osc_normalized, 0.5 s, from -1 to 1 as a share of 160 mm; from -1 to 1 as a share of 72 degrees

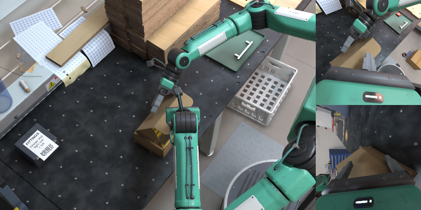R 627 150 965, 7 80 -59, 35 -58 -74, 102. L 509 162 1063, 38 -61 -70, -85 -52 0, 0. Base. Camera 168 876 2308, 28 -46 -84, -87 -50 -2

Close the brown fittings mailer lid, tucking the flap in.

[-0.014, 0.007, 0.000, -0.002, -0.011, 0.014, -0.86, 0.013, 0.014, -0.215, 0.009, -0.003, 0.006, 1.00, 0.000, 0.000, 0.000]
